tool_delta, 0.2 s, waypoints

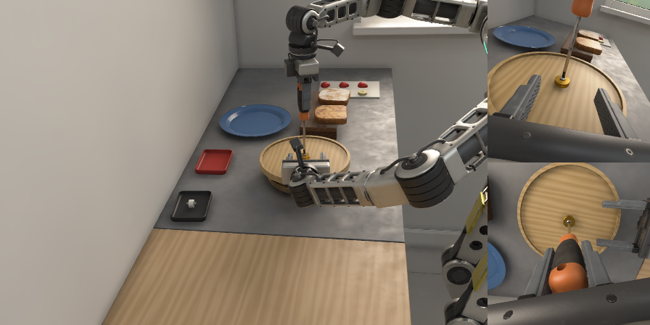R 108 608 1331, 0 100 0, 16 0 -99, 33. L 104 729 1255, 10 18 98, 99 0 -10, 70. Base. Camera 1686, -4 50 86, 100 7 0

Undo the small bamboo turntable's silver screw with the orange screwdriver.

R500501494500500524490 L500500500 B500500500
